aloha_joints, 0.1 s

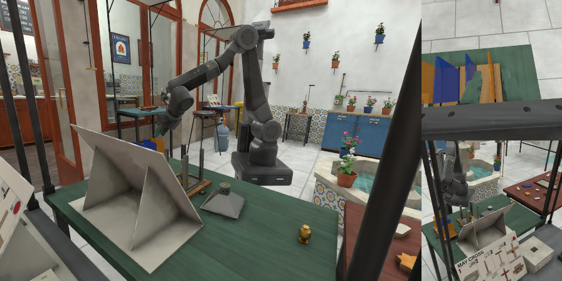R joints 80 29 90 134 -43 80, 90 -530 973, -41 -50 -76, -77 64 0, 30. Torso joints 422. Camera 997 -379 1192, -96 10 -26, 9 99 4
[1.390, 0.505, 1.569, 2.330, -0.748, 1.392, 0.27, 0.422]

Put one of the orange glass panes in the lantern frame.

[1.405, 0.554, 1.566, 2.295, -0.708, 1.430, 0.27, 0.422]
